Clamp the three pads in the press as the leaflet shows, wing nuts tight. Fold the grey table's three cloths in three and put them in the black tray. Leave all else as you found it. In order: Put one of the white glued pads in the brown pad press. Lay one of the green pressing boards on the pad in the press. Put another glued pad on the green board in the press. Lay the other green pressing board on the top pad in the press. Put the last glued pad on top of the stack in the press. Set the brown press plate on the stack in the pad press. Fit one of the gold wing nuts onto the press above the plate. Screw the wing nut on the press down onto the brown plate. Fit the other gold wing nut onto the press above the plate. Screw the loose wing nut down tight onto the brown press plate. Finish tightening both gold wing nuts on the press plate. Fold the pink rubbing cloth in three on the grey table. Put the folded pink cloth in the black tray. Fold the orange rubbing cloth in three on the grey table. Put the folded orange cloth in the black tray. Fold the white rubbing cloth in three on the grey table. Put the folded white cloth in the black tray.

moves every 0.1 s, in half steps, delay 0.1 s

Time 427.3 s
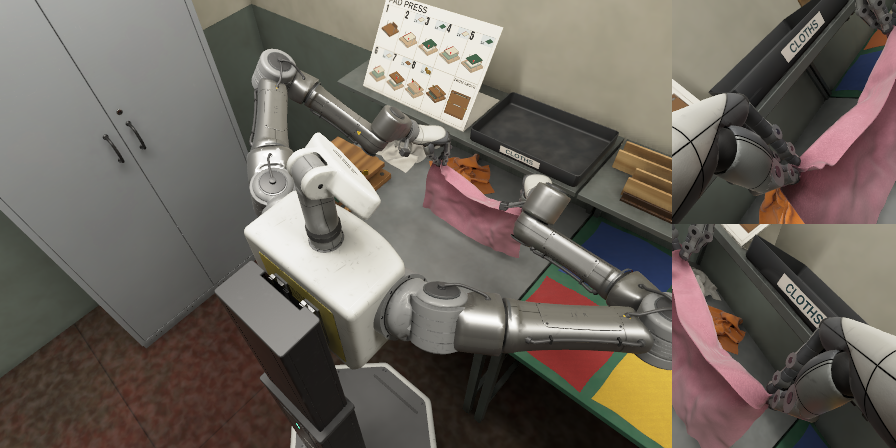C550 R594748460507597522525477594000t517540635i526551635m509552636r489547560e613699340 L544748511522597506405523478000t517458635i526444636m504448635r488453560e431669526

R519522495517506495500t503524491m497490494 L497522520503494482500t503475491
R517520497515504496500t503524491 L497518516505496485500t503476490
R513516496513504496500t503524491 L496516513504496487500t503476490
R509510497511504498500t503524491 L496510510t503476490
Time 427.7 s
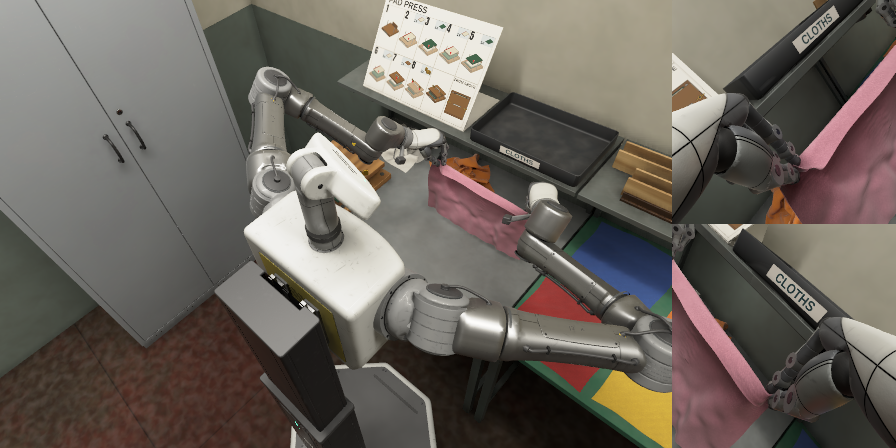C550 R599753459511594534528465589000t517540635i526551635m509552636r489547560e610711334 L544753516534593510410536475000t517458635i526444636m504448635r488453560e424684528

Rt503524491 L497504504501498496500t503476491
Rt503524491 Lt503476491
Rt503524491 Lt503476491
R500498498t503524491 Lt503476491
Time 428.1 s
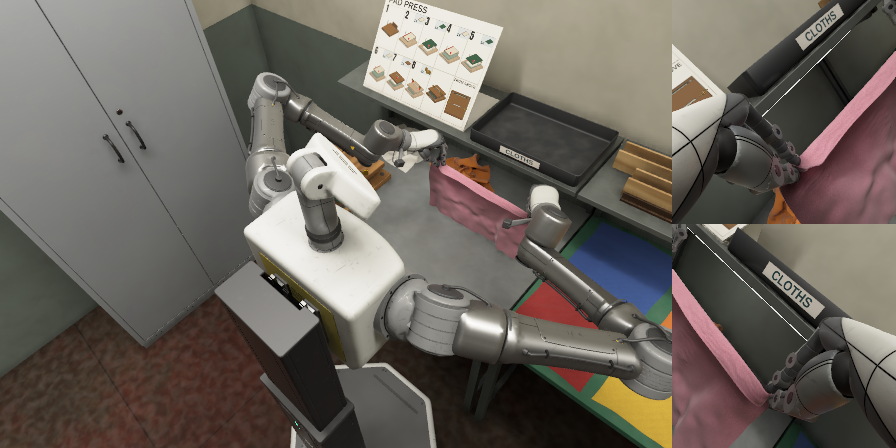C550 R599753459511593536529462588000t517540635i526551635m509552636r489547560e609713333 L544753516536593511411537474000t517457635i526444636m504448635r488453560e423686528

Rt503524491 Lt503476491
Rt503524491 Lt503476491
Rt503524491 Lt503476491
Rt503524491 Lt503476491
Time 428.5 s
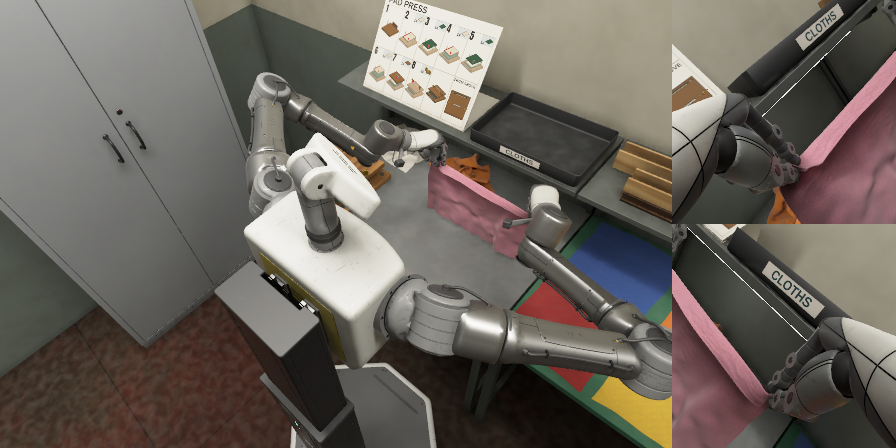C550 R599753460511593536529462588000t517540635i526551635m509552636r489547560e609713333 L544753516536593511411537474000t517457635i526443636m504448635r488453560e423686528

Rt503524491 Lt503476491
Rt503524491 Lt503476491
Rt503524491 Lt503476491
Rt503524491 Lt503476491
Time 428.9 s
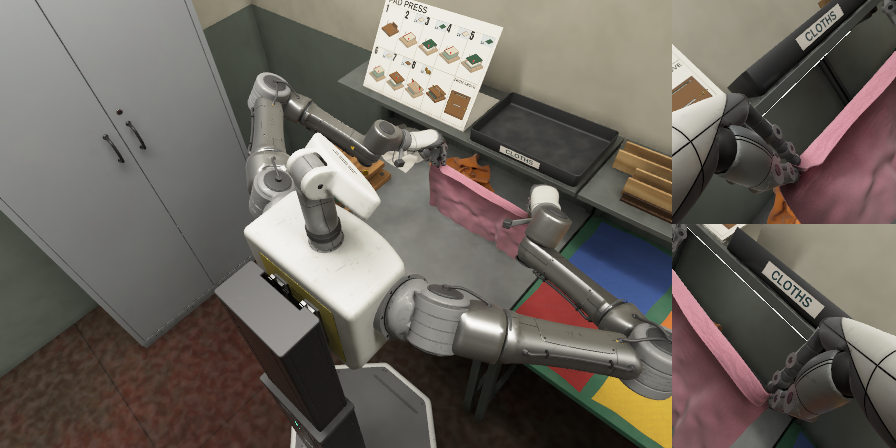C550 R599753460511593536529462588000t517540635i526551635m509552636r489547560e609713333 L544753516536593511411537474000t517457635i526443636m504448635r488453560e423686528

Rt503524491 Lt503476491
Rt503524491 Lt503476490
Rt503524491 Lt503476490
Rt503524491 Lt503476491
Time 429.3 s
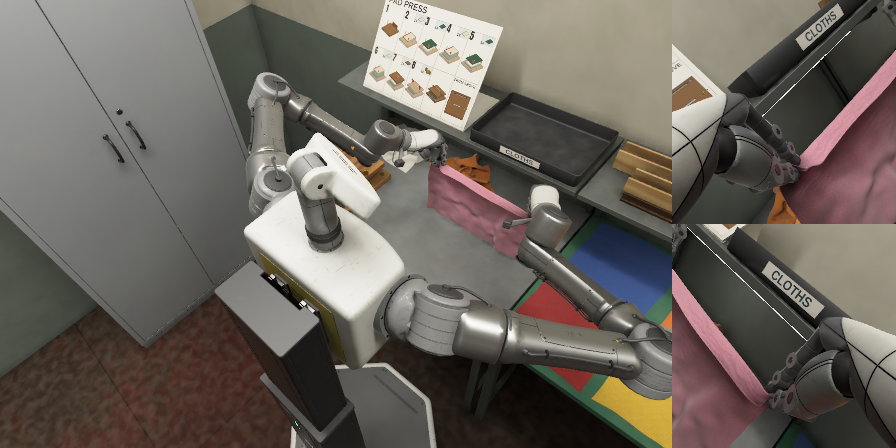C550 R599753460511593536529462588000t517540635i526551635m509552636r489547560e609713333 L544753516536593511411537474000t517457635i526443636m504448635r488453560e423686528

Rt503524491 Lt503476491
Rt503524491 Lt503476491
Rt503524491 Lt503476491
Rt503524491 Lt503476491
